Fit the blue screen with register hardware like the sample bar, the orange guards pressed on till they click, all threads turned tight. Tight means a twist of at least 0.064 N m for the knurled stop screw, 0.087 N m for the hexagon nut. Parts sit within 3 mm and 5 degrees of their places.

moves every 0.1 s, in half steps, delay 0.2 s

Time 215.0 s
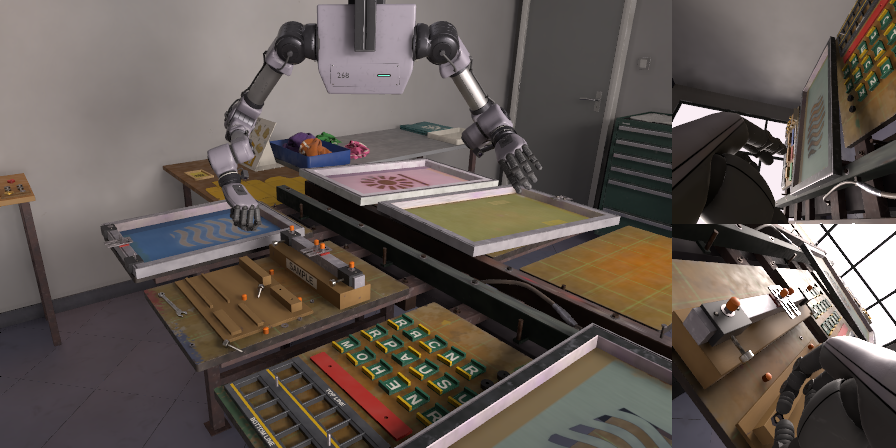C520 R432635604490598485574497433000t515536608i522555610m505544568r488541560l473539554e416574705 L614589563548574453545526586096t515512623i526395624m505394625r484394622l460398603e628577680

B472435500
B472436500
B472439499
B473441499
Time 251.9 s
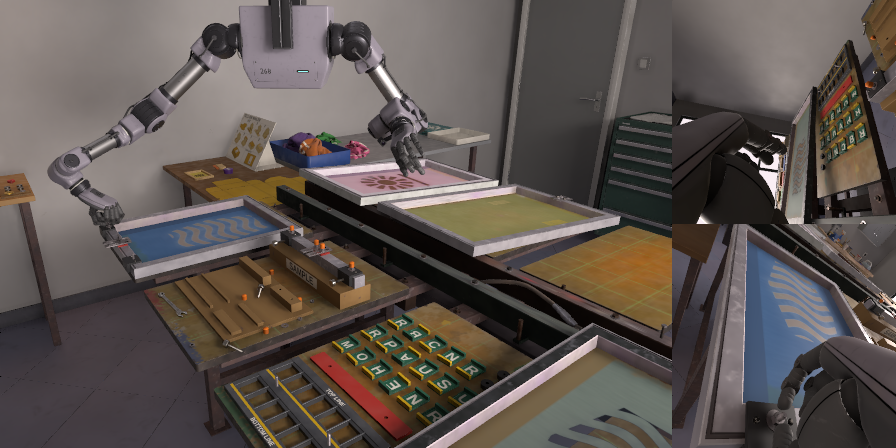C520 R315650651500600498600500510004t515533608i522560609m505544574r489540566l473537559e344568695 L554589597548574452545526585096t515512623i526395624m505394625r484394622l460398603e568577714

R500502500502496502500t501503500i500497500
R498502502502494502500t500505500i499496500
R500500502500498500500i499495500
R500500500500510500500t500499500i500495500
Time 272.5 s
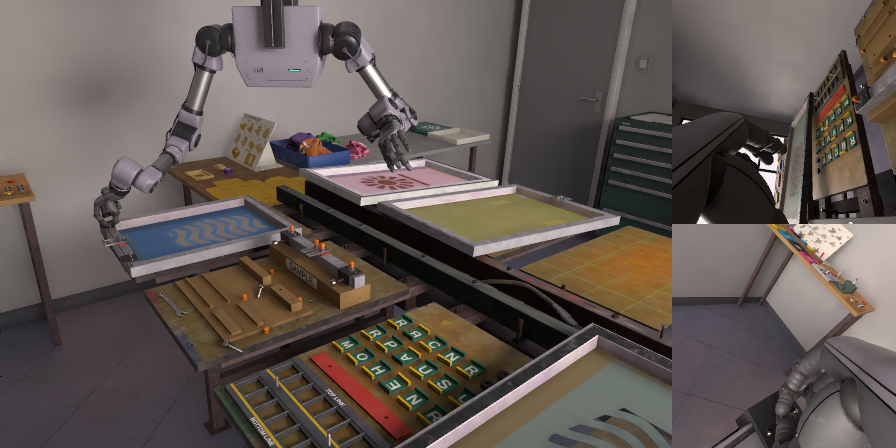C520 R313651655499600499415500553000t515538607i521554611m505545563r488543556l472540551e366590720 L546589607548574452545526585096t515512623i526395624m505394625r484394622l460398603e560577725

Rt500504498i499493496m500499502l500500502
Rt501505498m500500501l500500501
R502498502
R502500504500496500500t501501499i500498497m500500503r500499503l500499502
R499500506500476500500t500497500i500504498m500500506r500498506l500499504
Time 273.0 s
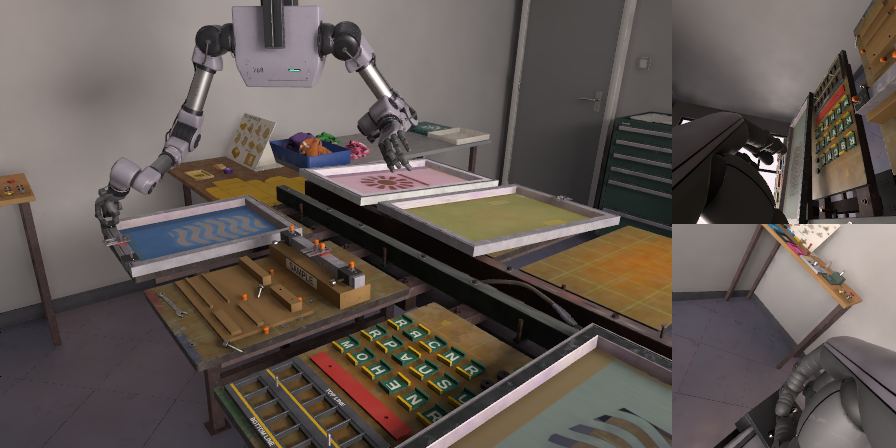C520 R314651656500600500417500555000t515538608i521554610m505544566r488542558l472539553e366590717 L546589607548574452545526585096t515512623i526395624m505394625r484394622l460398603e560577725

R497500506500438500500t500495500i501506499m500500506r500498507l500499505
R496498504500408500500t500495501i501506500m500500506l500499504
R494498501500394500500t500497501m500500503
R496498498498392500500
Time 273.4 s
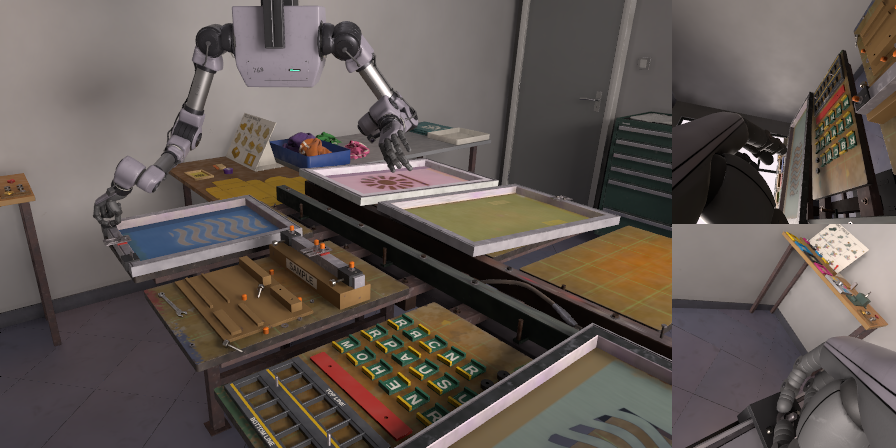C520 R314651656500600500405500530001t516535608i522558609m505544572r489540565l473538558e366590723 L546589607548574452545526585096t515512623i526395624m505394625r484394622l460398603e560577725

R498500498498390500500i500499500
R498500500498392500500i500499500
R498500498500392498500
R498498498498396498500t499501500
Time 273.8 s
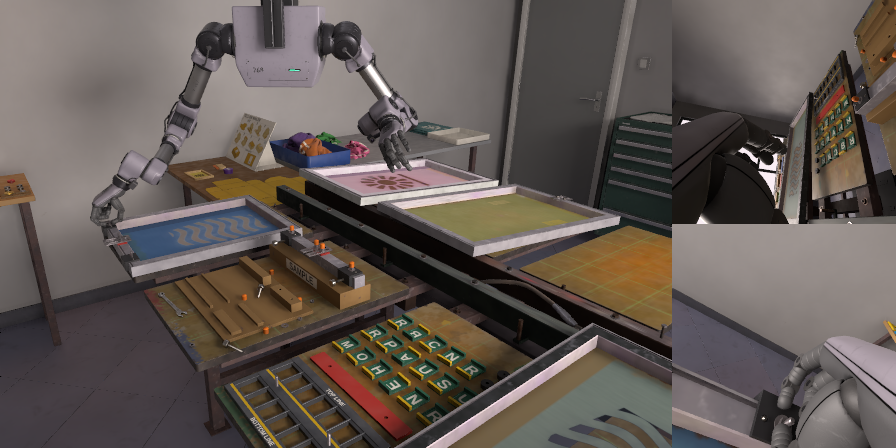C520 R313651656500600500410500456005t516532608i522560610m505544574r489540566l473537559e358583742 L546589607548574452545526585096t515512623i526395624m505394625r484394622l460398603e561577725

R498498498498406500500
R498498498498414500500t499502500
R498500496498418500500t499502500
R496500498498424498500
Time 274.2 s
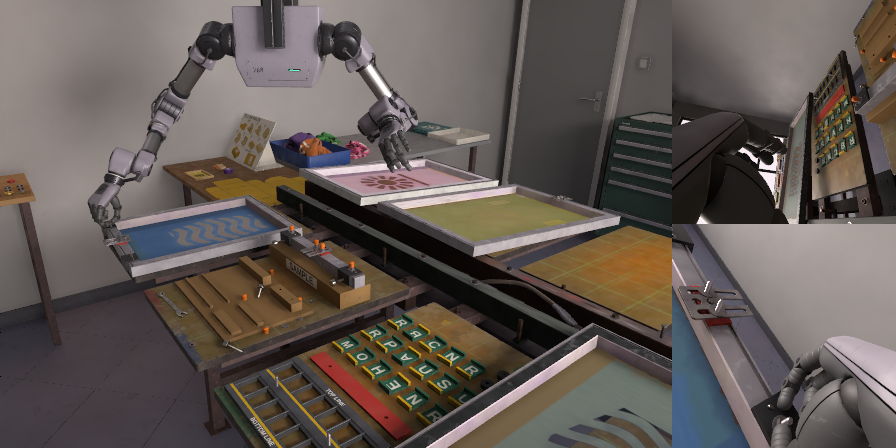C520 R313651656500600501460501408005t516532608i522560610m505544574r489540566l473537559e345571750 L546589607548574452545526585096t515512623i526395624m505394625r484394622l460398603e561577725

R498500498500430498500t499503500
R498498496500454500500
R502498496498480500500
hold
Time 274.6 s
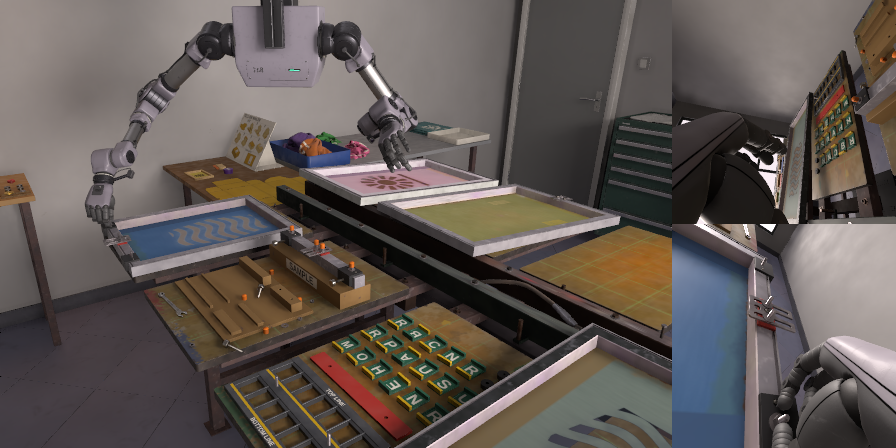C520 R313651656500600501510501401004t515533608i522560609m505544574r489540566l473537559e334561745 L546589607548574452545526585096t515512623i526395624m505394625r484394622l460398603e560577725

R500500498500500498500
hold
Rt501503499
R500500498500498500500t501501499i500499500
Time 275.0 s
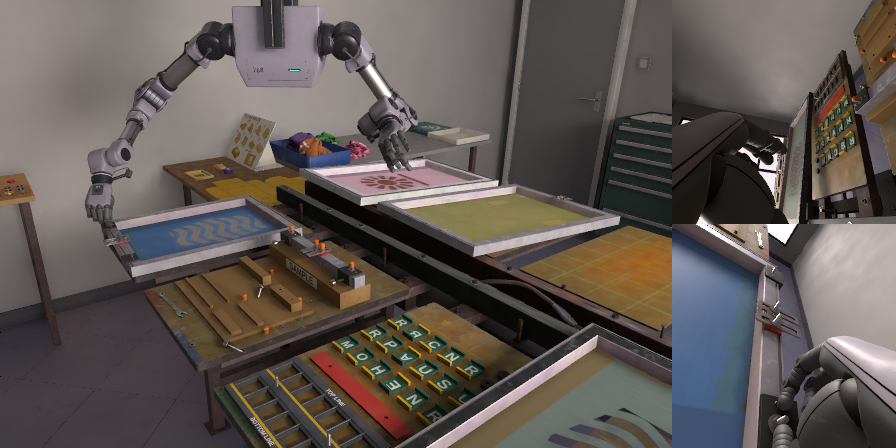C520 R313651655500600500515500401004t515532609i522560610m505544574r489540566l473537559e332560744 L546589607548574452545526585096t515512623i526395624m505394625r484394622l460398603e560577725

R500500500500490500500i500495500
R500500504500482500500t501500500
R500500504500484500500i500495500
Ri499495500
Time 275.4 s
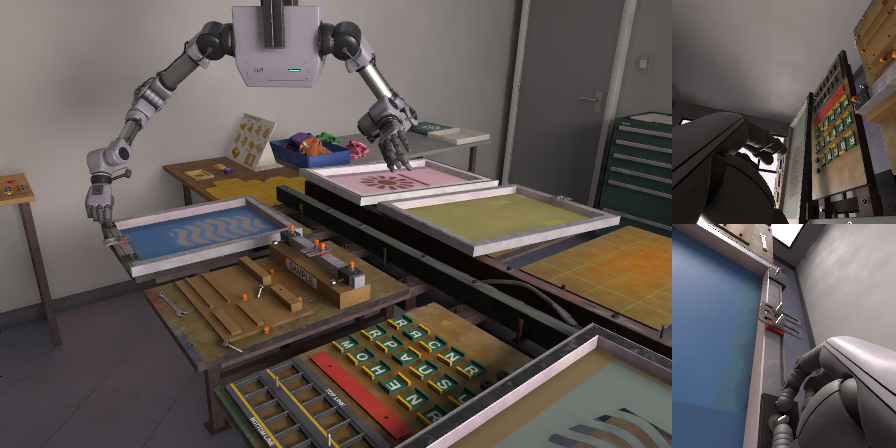C520 R313651656500600500519500402003t515533608i522557610m505544574r489540566l473537559e332560743 L546589607548574452545526585096t515512623i526395624m505394625r484394622l460398603e560577725

Rt500502499i500498499
Rt501511495i499491494m500500498r500501498l500500499
Rt503519490i499485488m500500497r500500497l500500497
Rt502515493i499487490m500500497
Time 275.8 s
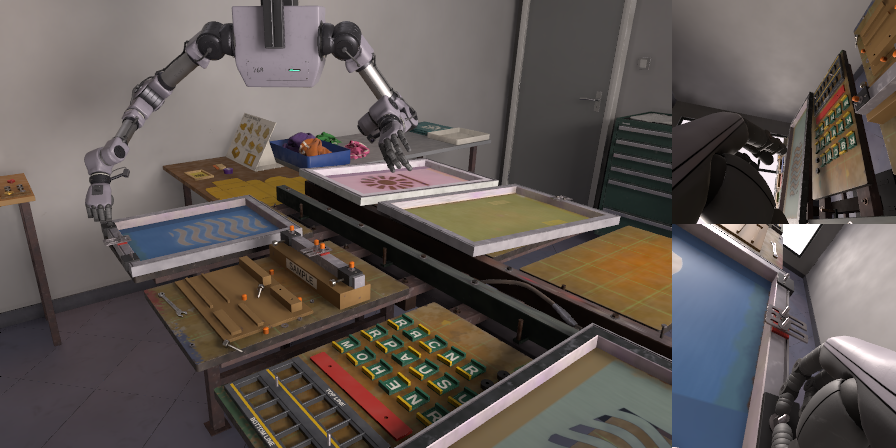C520 R313651656500600500524500403001t516533608i521554610m505544574r489540566l473537559e330558742 L546589607548574452545526585096t515512623i526395624m505394625r484394622l460398603e560577725

Rt503516493i499485490m500500497r500500497
R500502502500502500500t503516492i499484489m500500497r500500497l500500498
R500502502500512500500t503517491m500500497
R500502502500526500500i499483488m500500497r500501498l500501498
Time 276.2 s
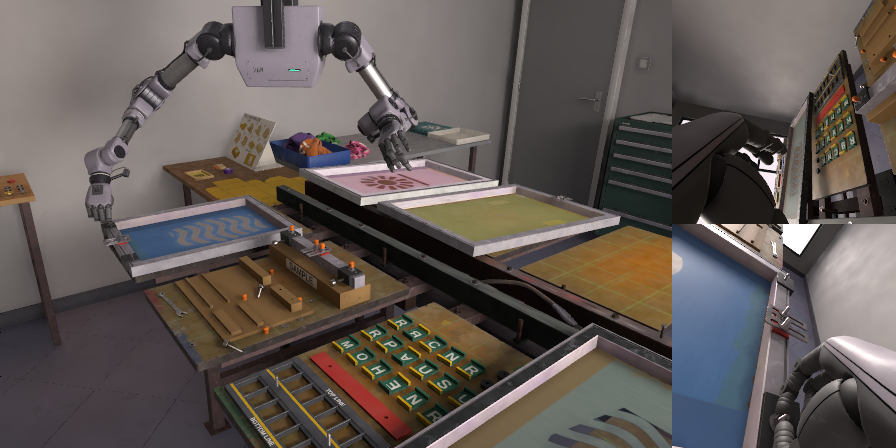C520 R313651656500600500524500403000t515535608i521554610m505544570r489540562l473537556e330558742 L546589607548574452545526585096t515512623i526395624m505394625r484394622l460398603e560577725

R500502502500534500500t504518490i499482487m500500497r500501498
R500502502500534500500
R500502502500534500500t504519490i499481486r500501498l500501499
R500502502500534500500t504520489m500501499
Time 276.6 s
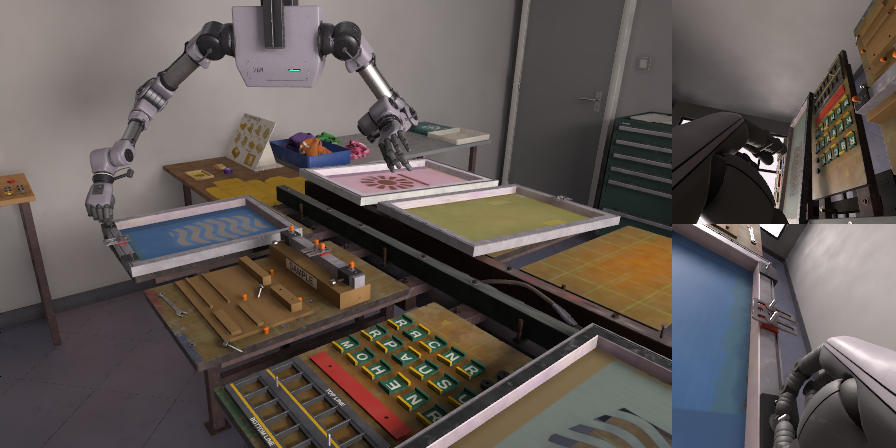C520 R313651656500600500506500400000t515535608i521554610m505544566r488541559l473538554e332560745 L546589607548574452545526585096t515512623i526395624m505394625r484394622l460398603e560577725

R500502502500524500500i498480484l500501499
Rt505521488l500501499
hold
Rt505522487i499479483m500500499r500501499l500500499
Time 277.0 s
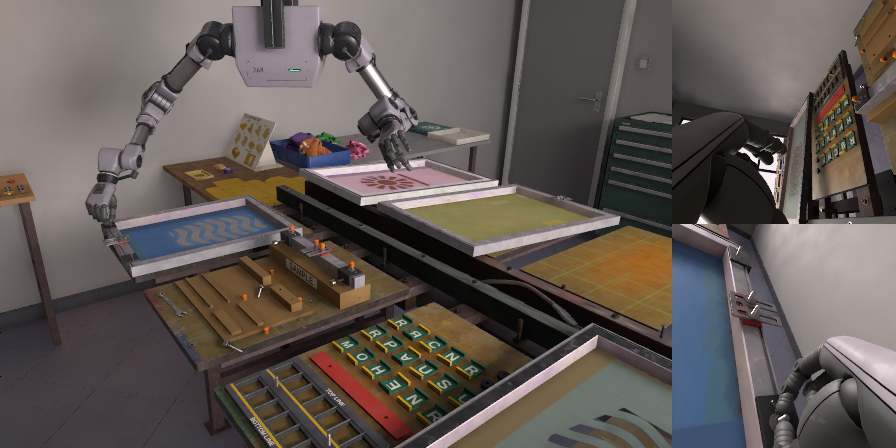C520 R313650656500600500488500401000t515535608i521554610m505545565r488542558l472539553e336563748 L546589607548574452545526585096t515512623i526395624m505394625r484394622l460398603e560577725

hold
R500502502500510500500t505523486i498478482
R500502502500520500500
R500502502500526500500t505524485i498477481m500500499r500500499
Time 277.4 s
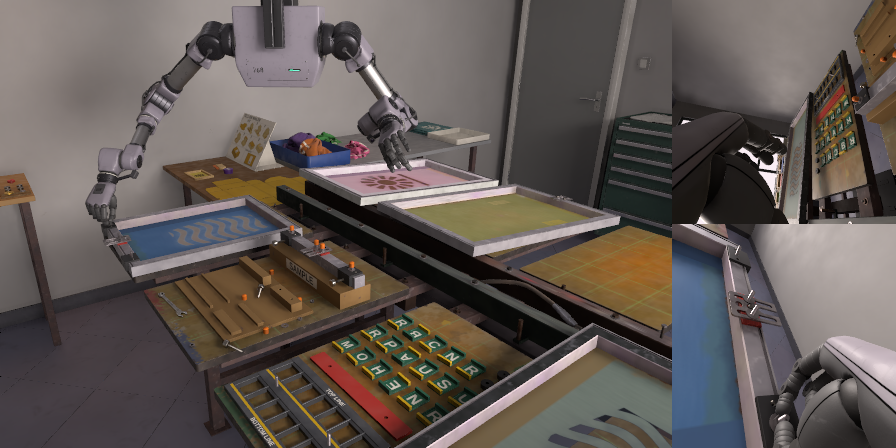C520 R313650656500600500487500401000t515535608i521554610m505545564r488543557l472540552e337563748 L546589607548574452545526585096t515512623i526395624m505394625r484394622l460398603e560577725

R500502502500528500500
R500502502500528500500t506525484i498476479l500501499
R500502502500528500500
R500502502500528500500
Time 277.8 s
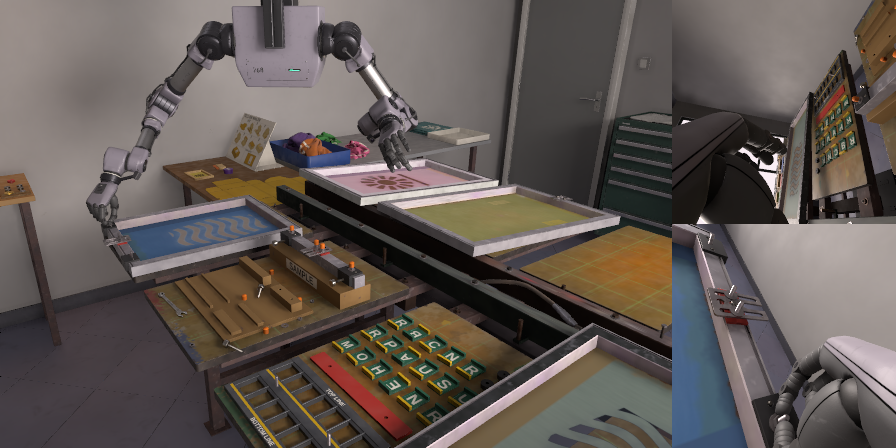C520 R313650656500600500469500405000t515535608i521554610m505545563r488543556l472540552e340566750 L546589607548574452545526585096t515512623i526395624m505394625r484394622l460398603e560577725

R502502502500526500500
R502502502500516500500
hold
R500502500500502500500
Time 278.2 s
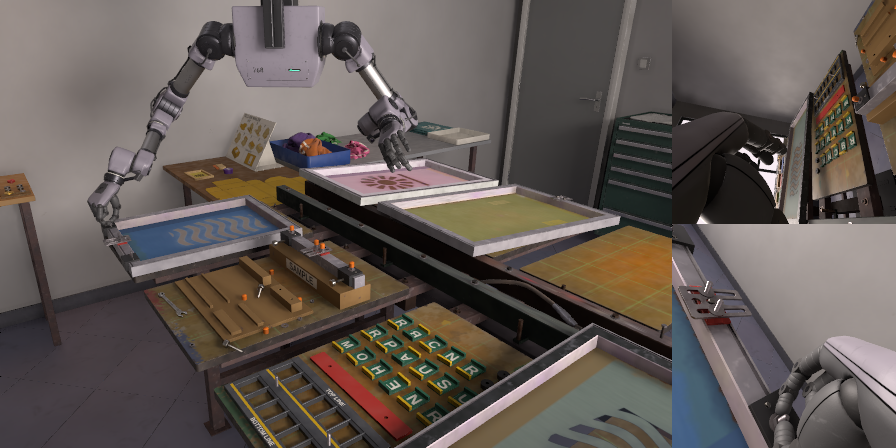C520 R313650657500600500453500412000t515535608i521554610m505545563r488543556l472541551e344569751 L546589607548574452545526585096t515512623i526395624m505394625r484394622l460398603e560577725

hold
hold
R502502502500510500500
R502502502500520500500
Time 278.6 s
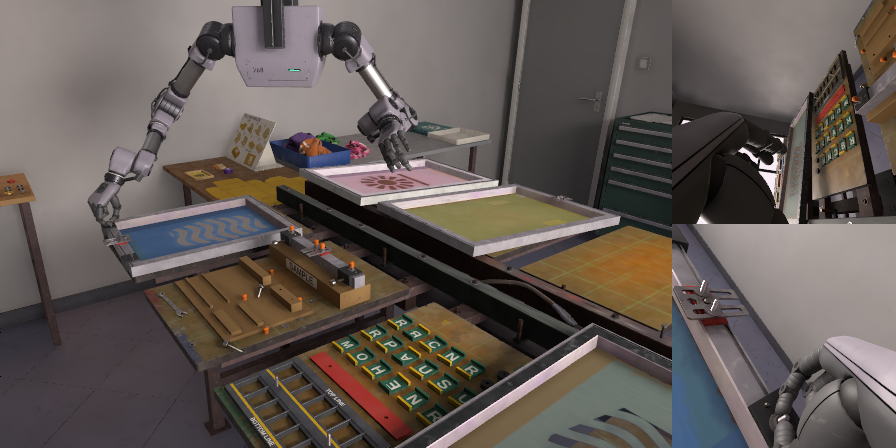C520 R313650657500600500451500413000t515535608i521554610m505545563r488543556l472541551e344570750 L546589607548574452545526585096t515512623i526395624m505394625r484394622l460398603e560577725

R502502502500526500500
R502502502500528500500
R502502500500528500500
R502502500500526500500
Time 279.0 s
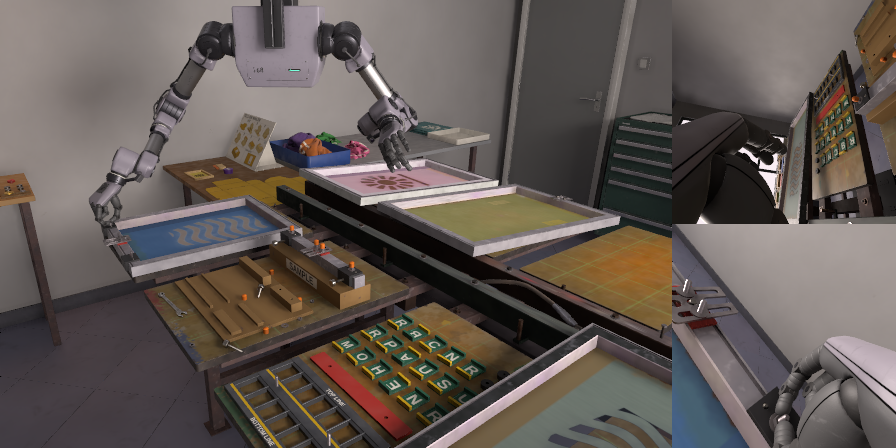C520 R313650657500600500440500420000t515535608i521554610m505545563r488543556l472541551e346572750 L546589607548574452545526585096t515512623i526395624m505394625r484394622l460398603e560577725

R502502500500526500500
R502502500500526500500
R502502500500518500500
hold
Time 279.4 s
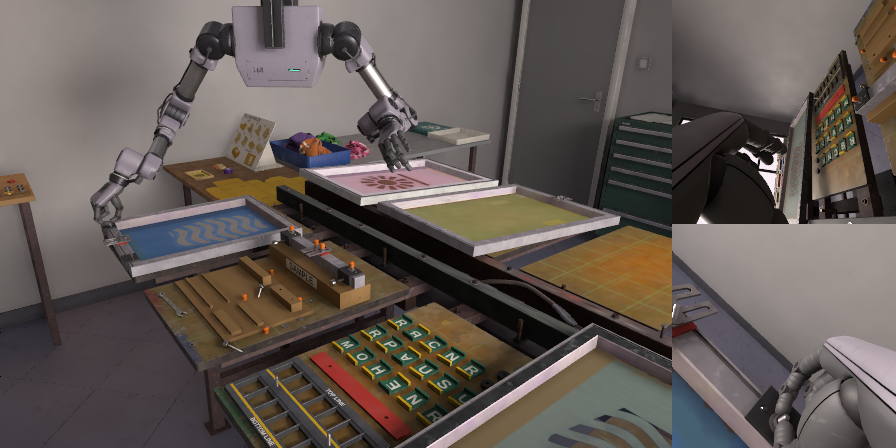C520 R313650657500600500426500433000t515535608i521554610m505545563r488543556l472541551e350575749 L546589607548574452545526585096t515512623i526395624m505394625r484394622l460398603e560577725

hold
R502502500498510500500
R502502500498522500500
R502502500500528500500
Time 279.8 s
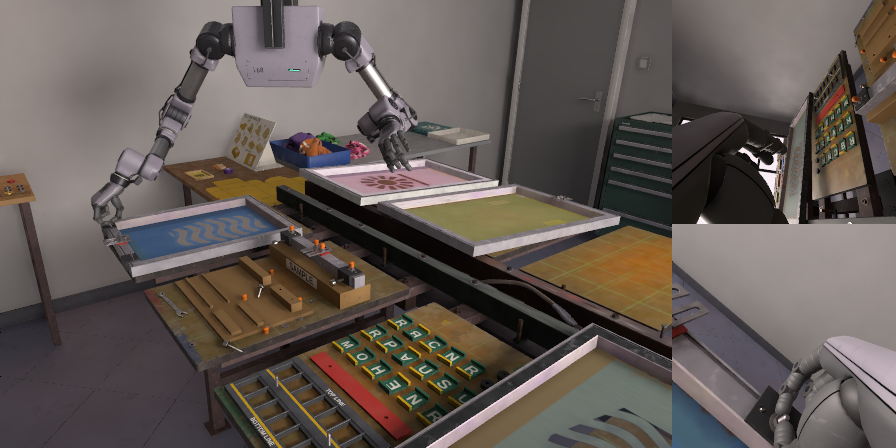C520 R313650657500600500422500438000t515535608i521554610m505545563r488543556l472541551e351577748 L546589607548574452545526585096t515512623i526395624m505394625r484394622l460398603e560577725

R502502500500528500500
R502502500500526498500
R502502500500526500500
R502502500500528500500
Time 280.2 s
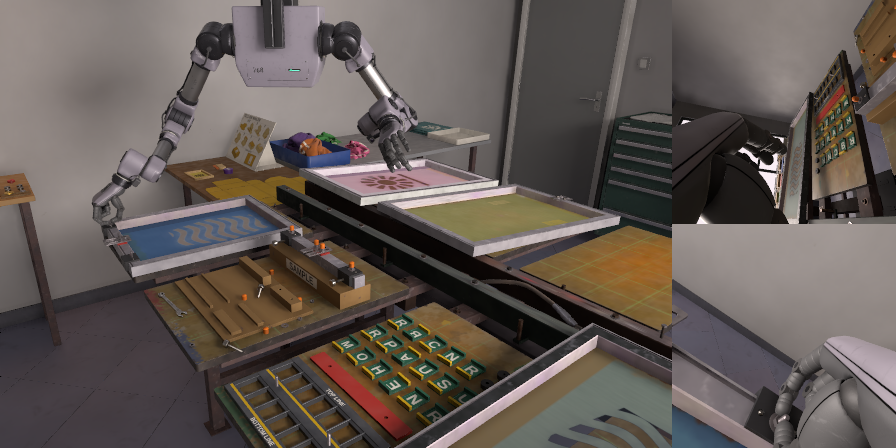C520 R313650657500600499412500453000t515535608i521554610m505545563r488543556l472541551e355580746 L546589607548574452545526585096t515512623i526395624m505394625r484394622l460398603e560577725

R502502500500526500500
R502502500500516500500
R502502500500506500500
hold
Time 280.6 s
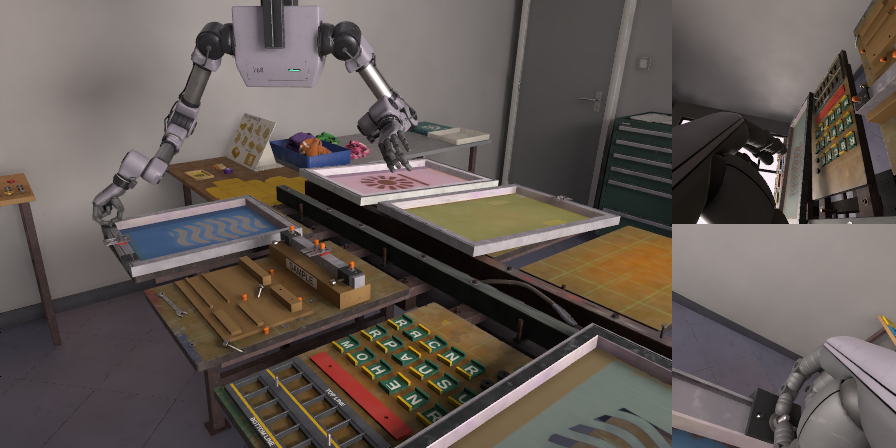C520 R313650657500600500405500470000t515535608i521554610m505545563r488543556l472541551e358583743 L546589607548574452545526585096t515512623i526395624m505394625r484394622l460398603e560577725

hold
R502502500500510500500
R502502500500522500500
R502502500500526500500
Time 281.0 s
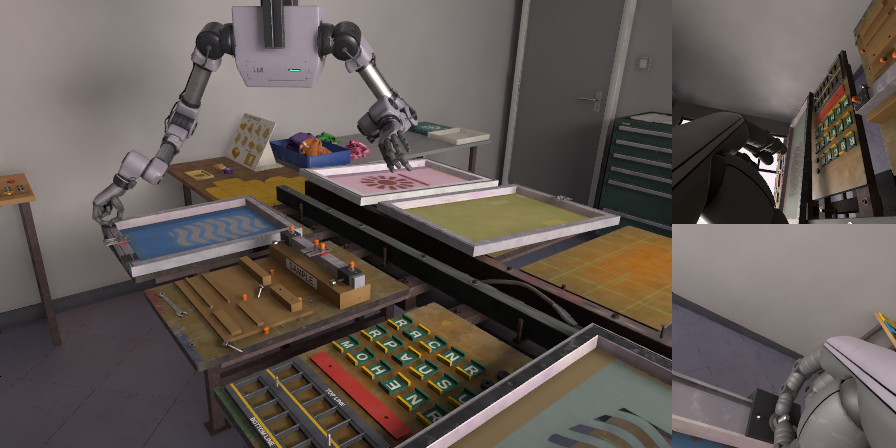C520 R313650657500600499404500472000t515535608i521554610m505545563r488543556l472541551e358583742 L546589607548574452545526585096t515512623i526395624m505394625r484394622l460398603e560577725

R502502500500526500500
R502502500500526500500
R502502498500526500500
R502502498500528498500
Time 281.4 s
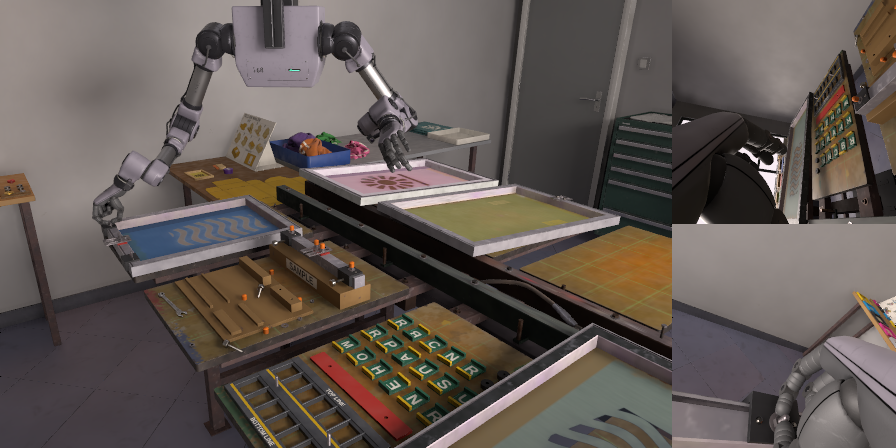C520 R313650657500600499401500490000t515535608i521554610m505545563r488543556l472541551e361585739 L546589607548574452545526585096t515512623i526395624m505394625r484394622l460398603e560577725

R502502498500526498500
R502502498500516500500
hold
hold
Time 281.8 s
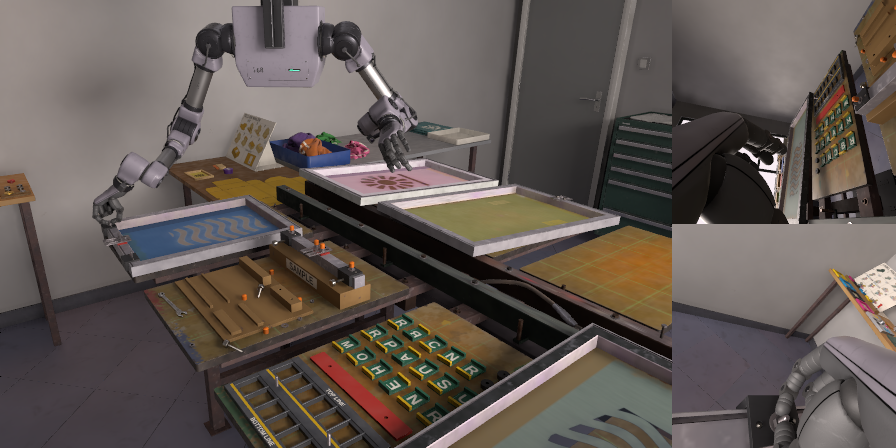C520 R313650658500600500400500508000t515535608i521554610m505545563r488543556l472541551e363587734 L546589607548574452545526585096t515512623i526395624m505394625r484394622l460398603e560577725

R500502498500510500500
R500502498500522500500
R502502498500526500500
R502502498500526500500
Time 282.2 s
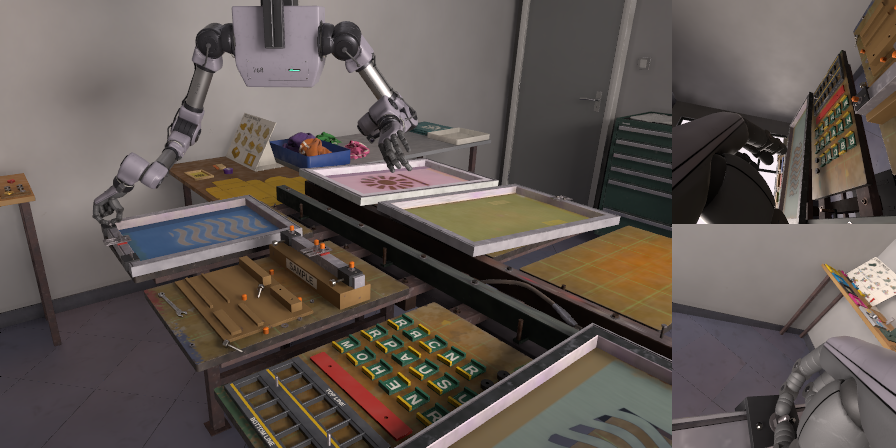C520 R313650658500600500401500514000t515535608i521554610m505545563r488543556l472541551e363588732 L546589607548574452545526585096t515512623i526395624m505394625r484394622l460398603e560577725

R502502498500526500500t507525483i498476478m500500499
R500502498500528500500
R500502498500528498500
R500502498500524500500
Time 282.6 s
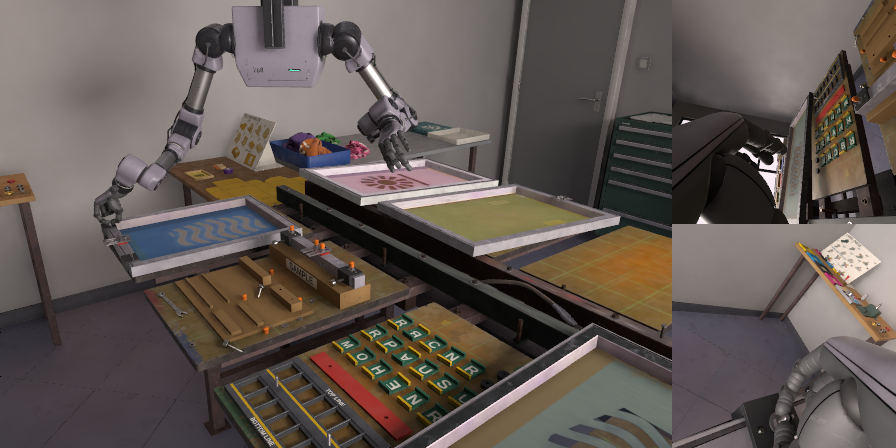C520 R313650658500600500405500532000t515535608i521554610m505545563r488543556l472541551e365589727 L546589607548574452545526585096t515512623i526395624m505394625r484394622l460398603e560577725

R500502498500516500500
hold
hold
R500502498500510500500
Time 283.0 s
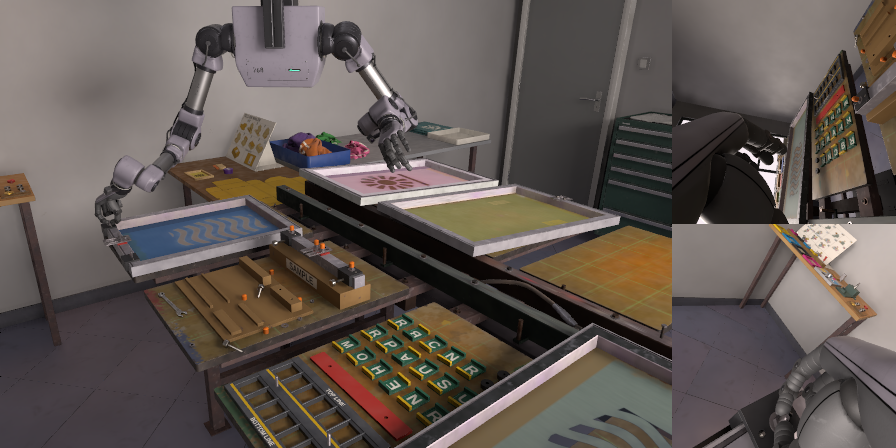C520 R313650658500600500411500546000t515535608i521554610m505545562r488543556l472541551e365590722 L546589607548574452545526585096t515512623i526395624m505394625r484394622l460398603e560577725

R500502498500520500500
R500502498500526500500
R500502498500528500500
R500502498500528500500
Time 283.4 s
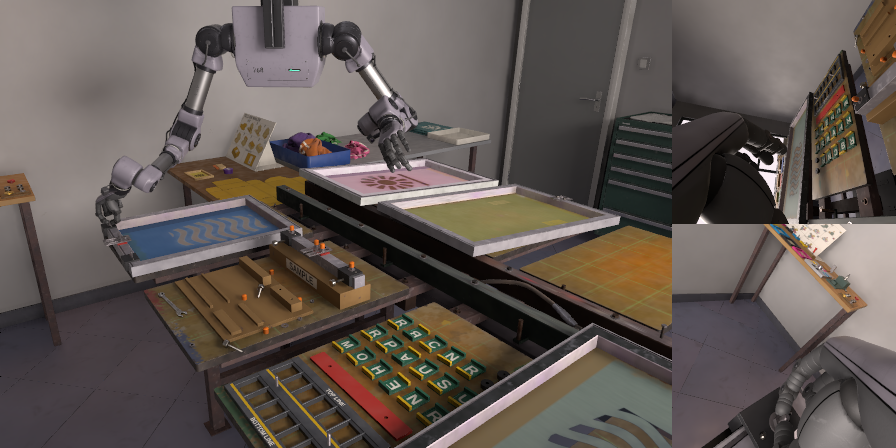C520 R313650658500600500416500554000t515535608i521554610m505545562r488543556l472541551e365590720 L546589607548574452545526585096t515512623i526395624m505394625r484394622l460398603e560577725

R500502498500528500500
R500502498500526500500
R500502498500524498500
R500502498500516498500
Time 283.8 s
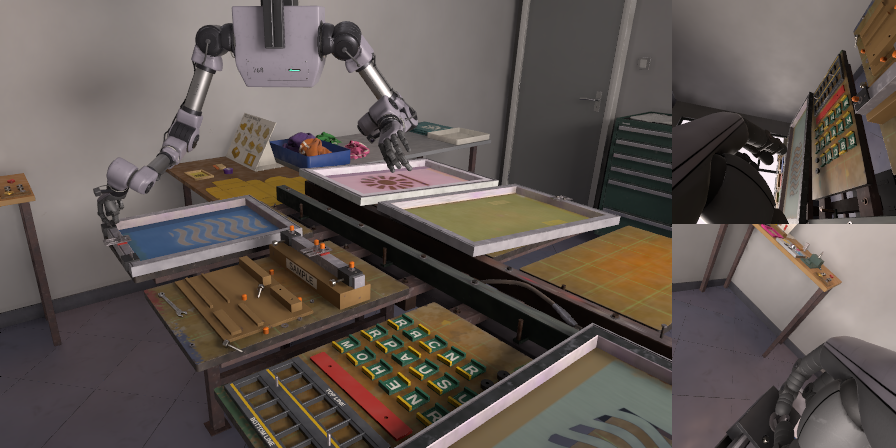C520 R314650658499600500428500569000t515535608i521554610m505545562r488543556l472541551e365590715 L546589607548574452545526585096t515512623i526395624m505394625r484394622l460398603e560577725

hold
hold
R500502500500496500500t506520488i499480484
R500502500500492500500t502507497i499492496
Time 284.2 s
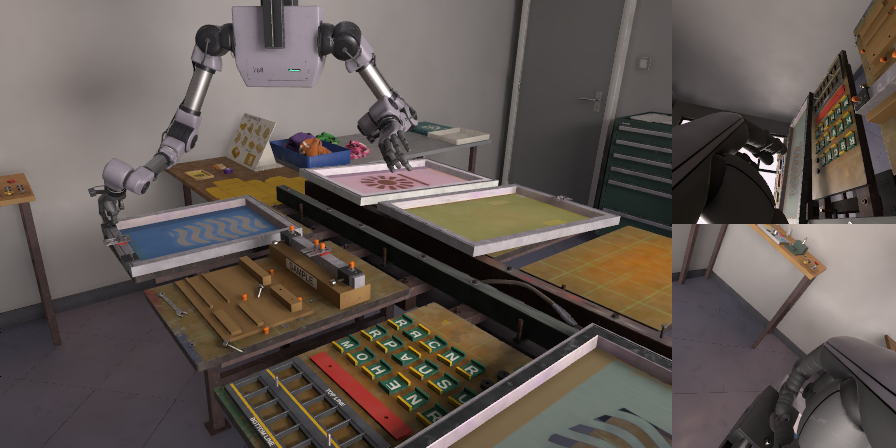C520 R314650658500600500435500576000t515535608i521554610m505545562r488543556l472541551e365589712 L546589607548574452545526585096t515512623i526395624m505394625r484394622l460398603e560577725

R500502500498486500500t500499500i500501500
R500502500498476500500
R498504500500442500500t500499500
R496502500500406500500t500498500i500502500
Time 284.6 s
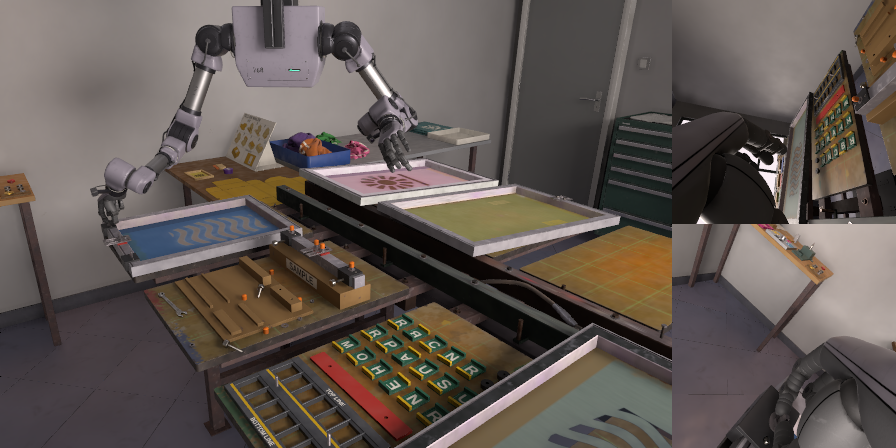C520 R314650658500600500430500571000t515535608i521554610m505545562r488543556l472541551e365589713 L546589607548574452545526585096t515512623i526395624m505394625r484394622l460398603e560577725

R496502502500386500500t500496500i500503500
R496500502500380500500t500495500i501505500
R498500498498380500500t500495500
R498500498498380500500t500499500
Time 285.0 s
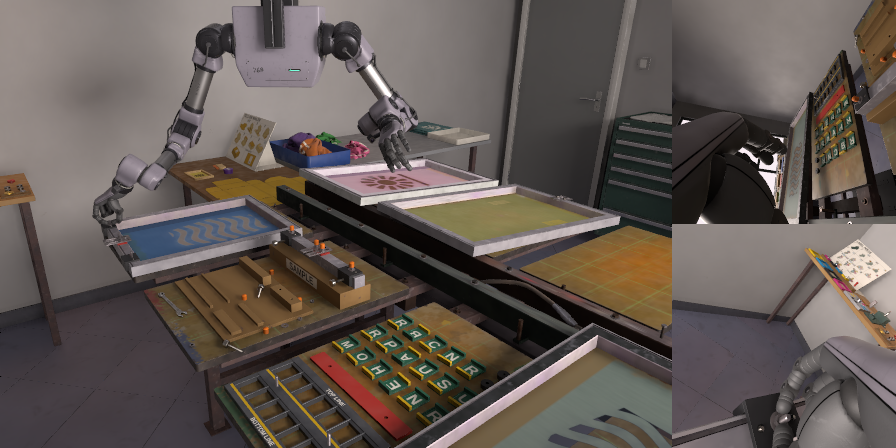C520 R313651658500600501401500514003t515532608i522557610m505545562r488543556l472541551e364589728 L546589607548574452545526585096t515512623i526395624m505394625r484394622l460398603e560577725

R498498498498380500500t500502500i500502500m500499503r500499502l500499502
R498498496496384500500t500503500i500501500m500499505r500498504l500498503
R500498496496396498500m500499505l500498504
R498498498498408498500t500502500i500499499m500500506r500499505l500499504
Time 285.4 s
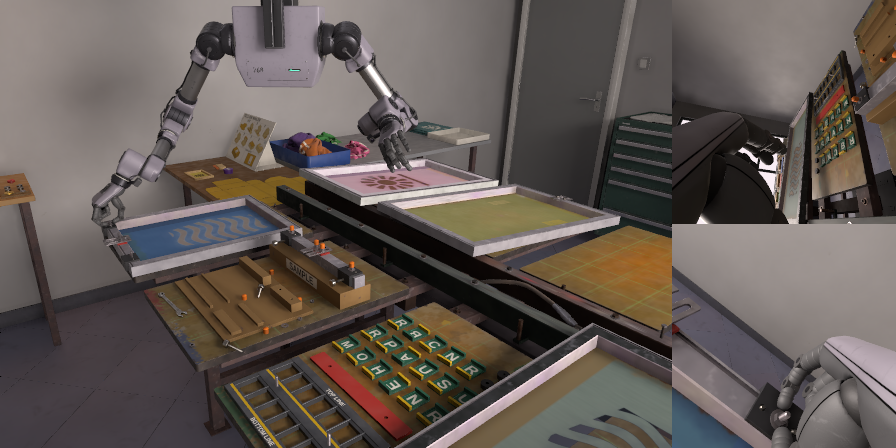C520 R313651657500600501424501435007t515530608i522561610m505544564r488542557l472540552e353578747 L546589607548574452545526585096t515512623i526395624m505394625r484394622l460398603e561577725

R498496496498422500500m500500505r500499505l500499504
R498496496498454500500m500500505l500499503
Rr500500503l500499503
Rm500500502r500500502
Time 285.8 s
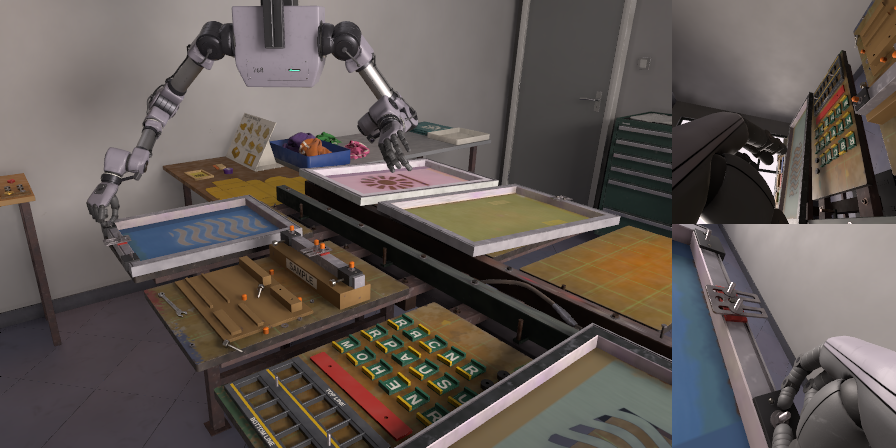C520 R313651657500600500474500403004t515533608i522560609m505543571r489540563l473538557e341567750 L546589607548574452545526585096t515512623i526395624m505394625r484394622l460398603e561577725

hold
R500500500500498500500t501502500i500498500m500500501r500500501
R500500500500494500500t500504500i499495500
R500500500500492500500t500504500
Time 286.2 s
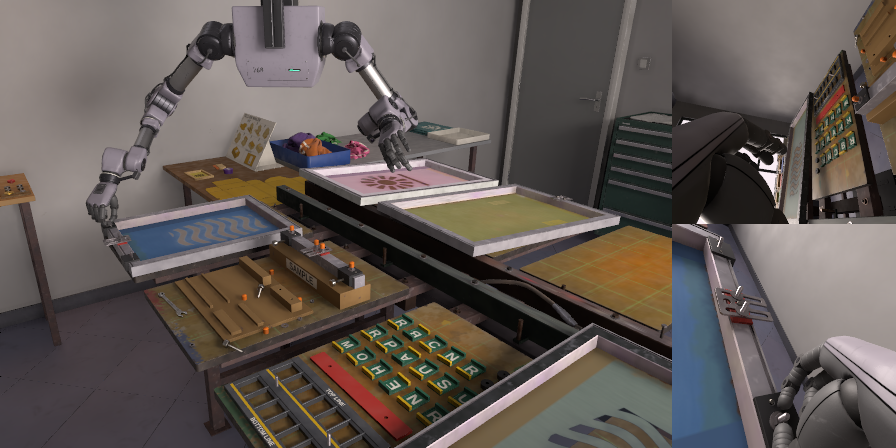C520 R313651657500600500477500403004t515533608i522560609m505543573r489540566l473537559e339565750 L546589607548574452545526585096t515512623i526395624m505394625r484394622l460398603e560577725

R500500500500494500500t500504500i500495500
Rt500498500
Rt501503498i500496498r500500499
R500502500m500500498l500500499
